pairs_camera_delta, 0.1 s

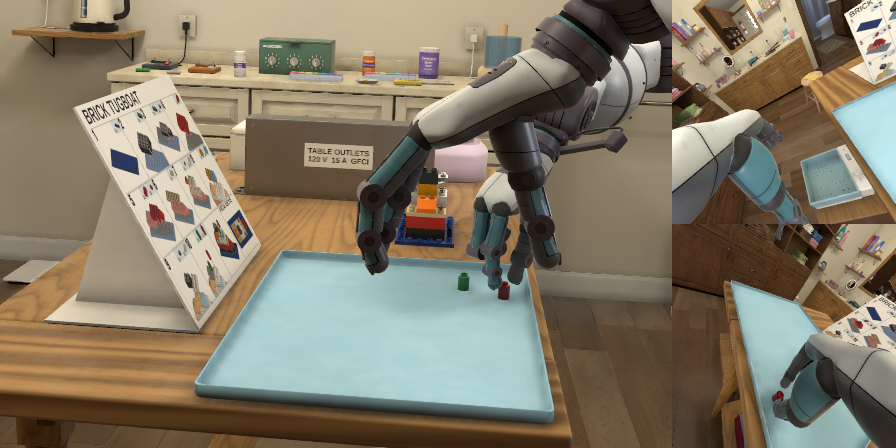R 228 66 1515, -5 98 21, -75 10 -65, 10, tips 22 37 153, 23 79 155, 9 54 93. L 104 19 924, -3 97 23, 100 2 8, 119, tips 22 14 152, 30 -130 154, 6 -130 154. Base. Camera 438, 4 -97 -23

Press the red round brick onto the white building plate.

R: position x=-1 y=+9 z=+1 rotation rx=+0.0 ry=+0.0 rz=+0.1 grip=+1 thumb thumb_x=+0 thumb_y=+0 thumb_z=+0 index index_x=+0 index_y=+0 index_z=+0 middle middle_x=+0 middle_y=+1 middle_z=-1 | L: position x=+0 y=+0 z=+0 | base forward=+0 left=+0 turn_left=+0.0
